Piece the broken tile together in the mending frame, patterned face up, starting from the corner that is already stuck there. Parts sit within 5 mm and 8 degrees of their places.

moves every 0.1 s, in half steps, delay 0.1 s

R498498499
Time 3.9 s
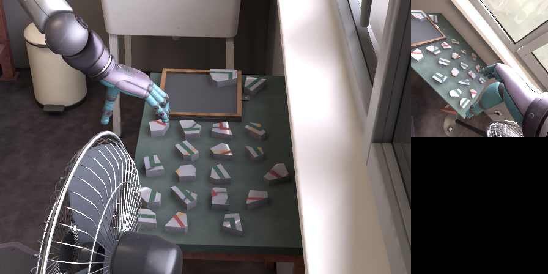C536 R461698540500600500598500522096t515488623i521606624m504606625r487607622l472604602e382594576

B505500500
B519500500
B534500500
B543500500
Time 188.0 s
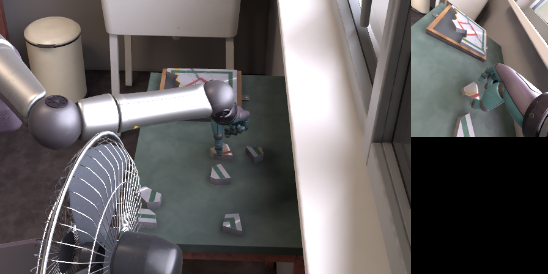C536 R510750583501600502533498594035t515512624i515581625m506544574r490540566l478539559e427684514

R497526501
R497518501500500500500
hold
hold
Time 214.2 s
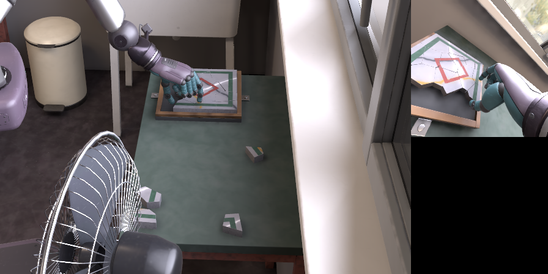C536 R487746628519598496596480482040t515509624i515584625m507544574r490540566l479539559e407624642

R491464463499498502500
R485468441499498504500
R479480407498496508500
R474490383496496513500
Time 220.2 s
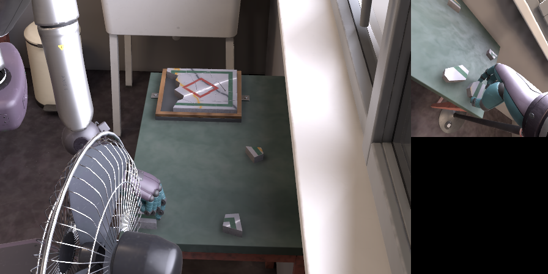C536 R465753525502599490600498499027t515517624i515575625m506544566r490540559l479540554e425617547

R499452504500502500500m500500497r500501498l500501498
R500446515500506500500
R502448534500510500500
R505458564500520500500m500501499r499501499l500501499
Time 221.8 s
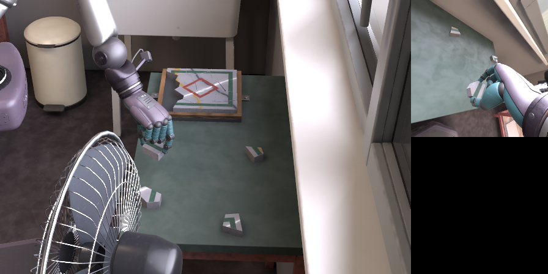C536 R470742577495599491580499440028t515517624i515575625m506545562r490542556l478541551e414617630

R511496592501528498500e385642690
R513494597501532498500e381652657
R514494614501538498500e379660623
R514496633500548500500e389664597
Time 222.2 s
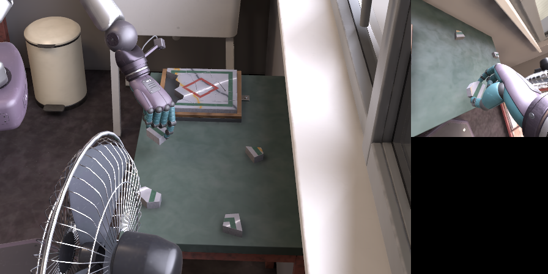C536 R471741591494600493570499429028t515517624i515575625m506545562r490542556l478541551e394642659

R515498650498552499500
R514500654499556502500
R514502654499556502500
R515502652501556503500
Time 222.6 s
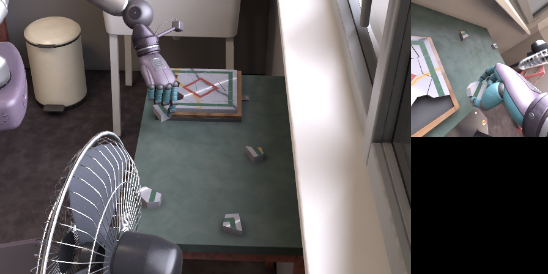C536 R474741616493600494546498411028t515517624i515575625m506545562r490542556l478541551e382663668

R514506647500554500500e531550501
R513506636502550501500e547540496
R512508615502542501500
R510508587504532501500
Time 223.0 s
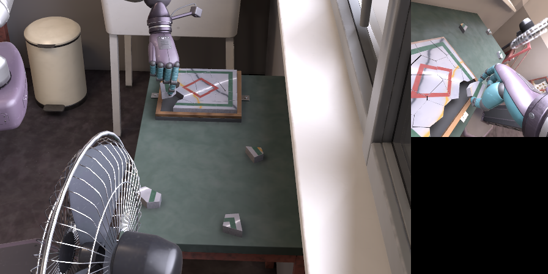C536 R476742641492600496518497402028t515517624i515575625m506545562r490542556l478541551e387671668

R506506554502520501500
R504504528504512501500
hold
hold
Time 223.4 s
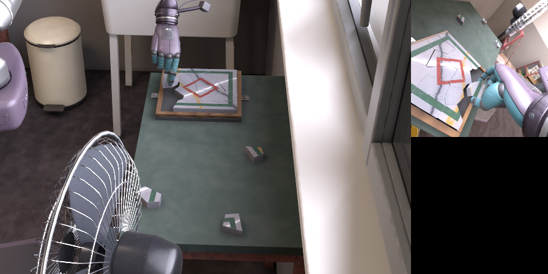C536 R477744651491600497505498400028t515517624i515575625m506545562r490542556l478541551e392672667

hold
R501498498
R501498498500500500500
hold
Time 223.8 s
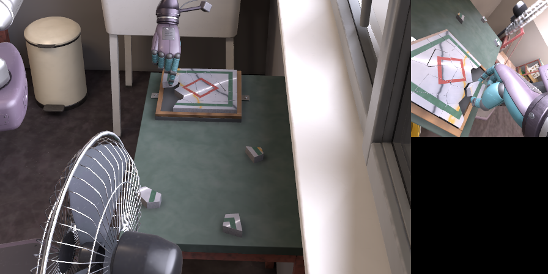C536 R477744651491600498505498400028t515517624i515575625m506545562r490542556l478541551e392672667

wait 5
R499498496
Rt502517497r500501499
hold
hold
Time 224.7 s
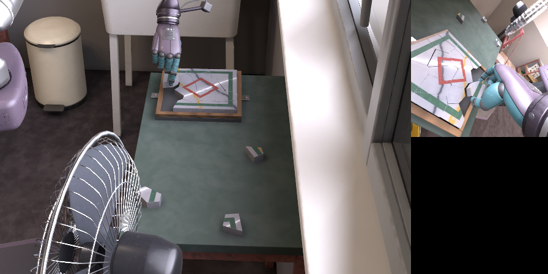C536 R477744651491600498505498400028t516517624i515575625m506545562r490543556l478541551e392672667

R497500497499500502500
R497504495499498502500
R497508495
R499512496499498502500
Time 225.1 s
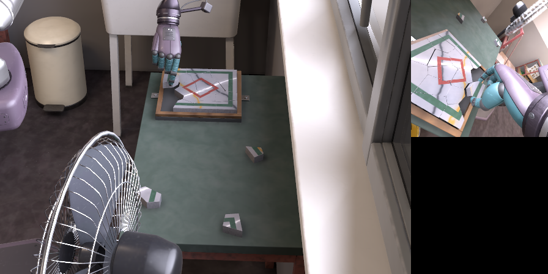C536 R477745651490599497506498400028t516517624i515575625m506545562r490543556l478541551e393673667

R501512498
R503512499
R503510499
R501510498
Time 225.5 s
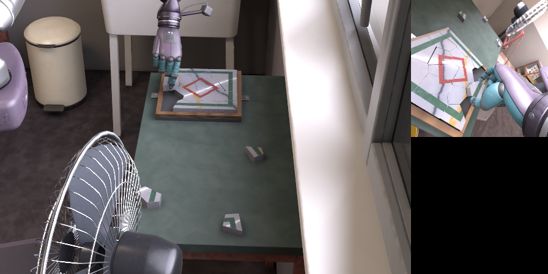C536 R477747651489599497506498400028t516517624i515575625m506545562r490543556l478541551e394674667

R501510498
R499512497
R499512497
R499510497
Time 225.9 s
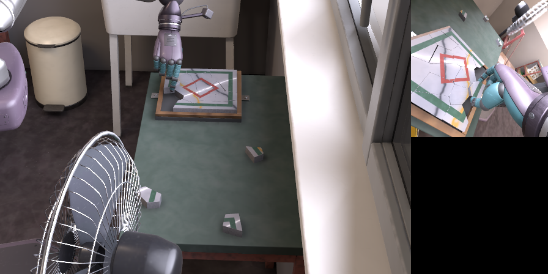C536 R478749651489599497506498400028t516517624i515575625m506545562r490543556l478541551e394675667

R498508499
hold
R498502499
hold
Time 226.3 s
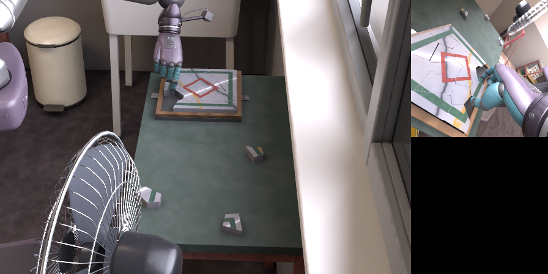C536 R477751651489599497506498400028t516517624i515575625m506545562r490543556l478541551e394676667

hold
R500498500
R502498501500498500500
hold
R500498500
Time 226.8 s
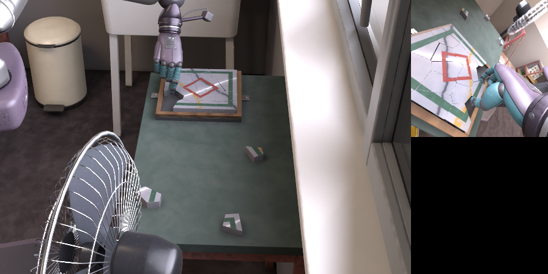C536 R478751651489599497507498400028t516517624i515575625m506545562r490543556l478541551e394676667

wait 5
Rt500509499i501491499
Rt500499500i500499500
Rt500498500i500502500
Rt500496500i500504500
Rt500496500
Rt500498500i500503500m500500501r500500501
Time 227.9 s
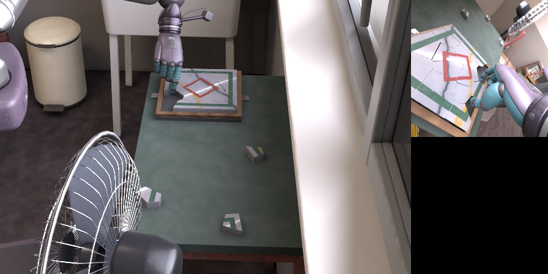C536 R478751651489599497507498400034t515513624i515579625m506545562r490543556l478541551e394676667

Rt500499500m500499505r500499502l501498503
Rm500498507r500498506l501498505
R499494497m500499507r500499504l500499504
R499482497m500500506l500500502
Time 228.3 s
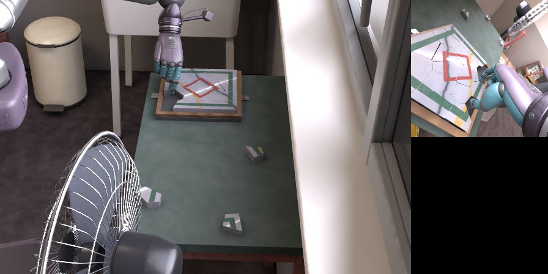C536 R478751651489599497507498400034t515512624i515581625m506543568r490541560l479539555e394676667

R497468495m500501504r500500502l500500502
R497452491500502500500m500500503e491484501
R495448475501506498500r500500502e491478501
R492454451501510498500m500500501r500500502l501500502e496478501
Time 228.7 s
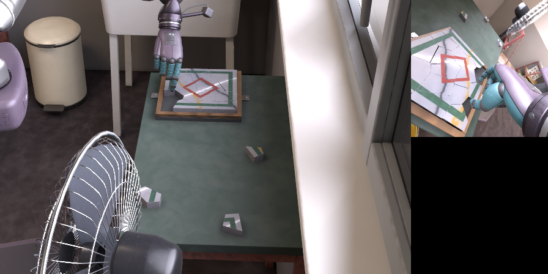C536 R478745651489599497507497400035t515512624i515581625m506543574r490541562l478539557e393673667

R490466419499518496500r500500502e498478499
R486480386500524494500r500500502e503486499
R483490362499530491500l500500501e507494498
R478496346499534489500r500499501e514496496
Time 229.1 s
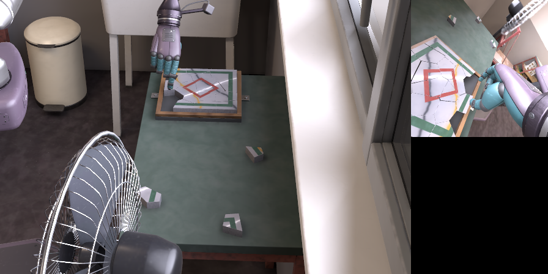C536 R476740637491600498496498400035t515512624i515581625m506543574r490541565l479539559e393669667

R478498340497534489500r500499501e521498494
R476500337497536489500e537502489
R477500335497536491500e549502484
R479498336498536493500e566506477
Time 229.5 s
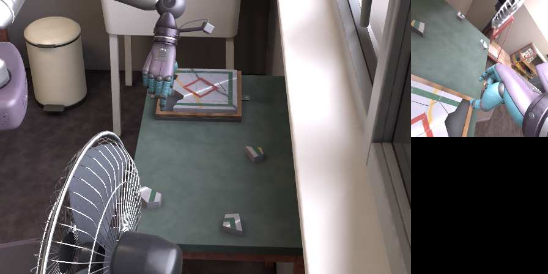C536 R473740607498600498473498404035t515512624i515581625m506543574r490540566l478539559e398669665

R479498336499536496500e579504469
R479498336499536497500e591506460
R479502336498536499500e600506448
R479504336500536500500e609508436
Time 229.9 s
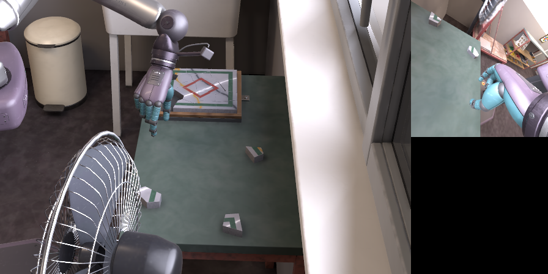C536 R471740583499600498456498410035t515512624i515581625m506543574r490540566l478539559e413670659

R479512340500536500500e609516428
R478518344500534500500
R482524360498530499500
R485528382498526499500
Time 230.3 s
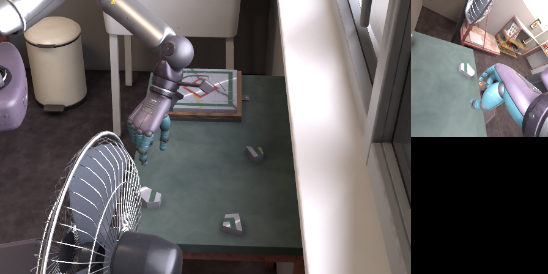C536 R468742557499600499439498421035t515512624i515581625m506543574r490540566l478539559e431672646

R489526415500518500500
R492520447500512500500
R494514473
R497506489
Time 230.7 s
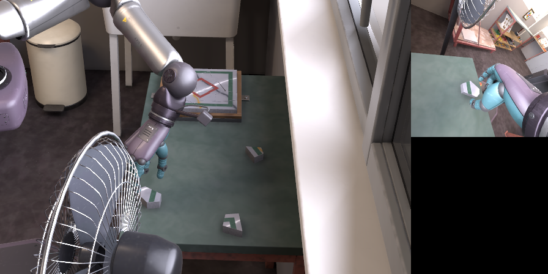C536 R467746543498600499430498428035t515512624i515581625m506543574r490540566l478539559e439674638

hold
hold
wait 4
R500508500t500503500i500497500
R500518500t500509499i501492499m500500498r500500499l501500499e502520501
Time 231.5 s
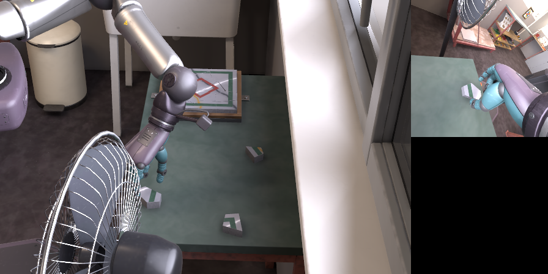C536 R467747542499600498430498428034t515513624i515580625m506543574r490540566l478539559e440674638

R500528500t500504500i500497500m500500499r500501500l501500500
R500532500t500499500i500501500m500500501r500500501
R500526500t500497501m500500501r500500501l500500501
R500518500
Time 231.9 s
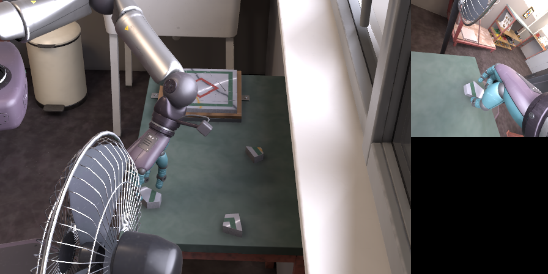C536 R467752542499600498430498428030t515516624i515578625m506543574r490540566l479539559e440678637

R499508497
hold
hold
hold
Rt500507500i500494500
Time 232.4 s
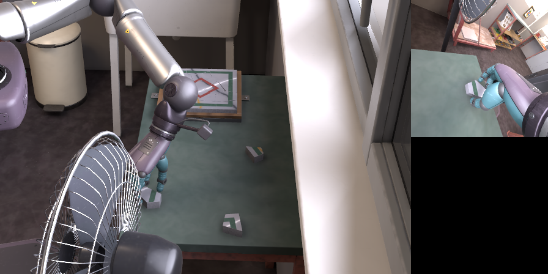C536 R467753542499600499430498428031t515515625i515578625m506543574r490540566l479539560e440678637

Rt500503499i500499500
R498500499t500509498i500493499m500500499r500500498l500500499
Rt500504500i500495500m500500501r500500499l501500500
Ri500496500m500500501l501500500
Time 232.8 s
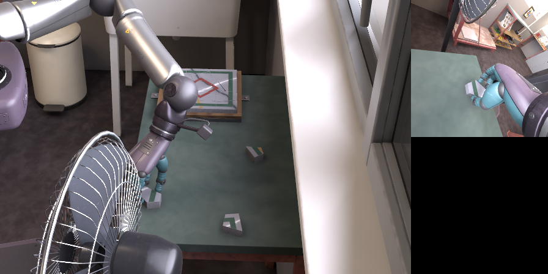C536 R467753542499600499430498428020t515522624i515572625m506543574r490540565l479539559e440678637

Ri500499500
Rt500506499i501494499m500500497r500500499l500500498
Rr500500497
Rt500508498i500492499m500500497l500500497
Ri500492499m500500497r500500497
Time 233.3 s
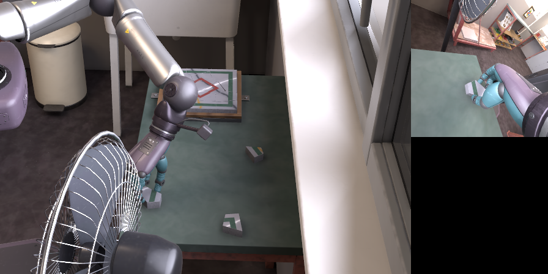C536 R467753542499600499430498428019t515523624i515571625m506543572r490540563l479539557e440678637

Rt501508499m500500497r500500497l501501498
Rm500500497r500500497l501501498
Rt501509498i501492498m500500497r500500497l500501498
R499492497m500500497l500500498
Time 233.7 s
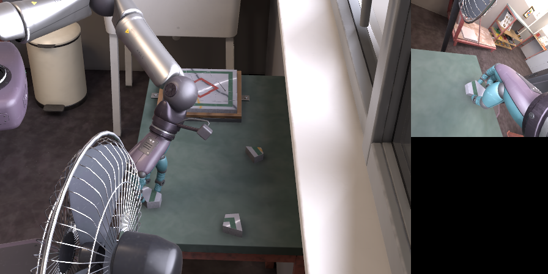C536 R467753542499600498430498428019t515523624i515570625m506543568r490540560l479540554e440678637

R499482497t500510498i501491498m500500497r500501497l500500498
R499466497m500500497l500501498
R499454502m500501498
R499448510500492500500t501511498i502490498m500501498r499501499l500501499
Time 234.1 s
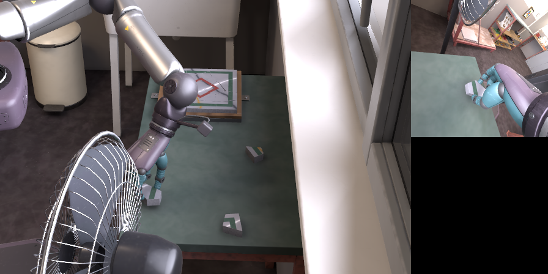C536 R467748542499600499430498428019t515523624i515570625m506544564r490541557l478541552e440676638

R500448519500482500500t501512497i502488497m500501499
R503458537500462500500t501514497i502486497r500502499e452476552
R505472556500446500500t501516496i502485496
R509486576500426500500t501517496i502484496
